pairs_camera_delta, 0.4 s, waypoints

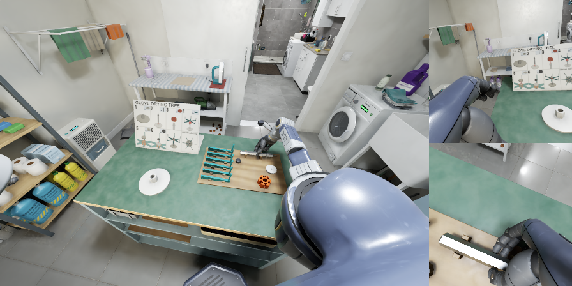R 258 61 862, -41 87 26, 13 -23 96, 24, tips 15 27 124, 24 66 125, 6 66 125, -10 40 66, -21 39 60. L -544 154 366, 43 29 85, 28 86 -43, 96, tips 15 12 123, 21 -106 124, 4 -106 125, -13 -107 122, -28 -104 102. Base. Camera 1533, 0 -72 -69

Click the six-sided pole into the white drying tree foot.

R: position x=-1 y=+0 z=+0 grip=-21 thumb thumb_x=+0 thumb_y=+3 thumb_z=+0 index index_x=+0 index_y=-7 index_z=+0 middle middle_x=+0 middle_y=-7 middle_z=+0 ring ring_x=+0 ring_y=+0 ring_z=+0 little little_x=+0 little_y=+0 little_z=+0 | L: position x=+0 y=+0 z=+0 | base forward=+0 left=+0 turn_left=+0.0
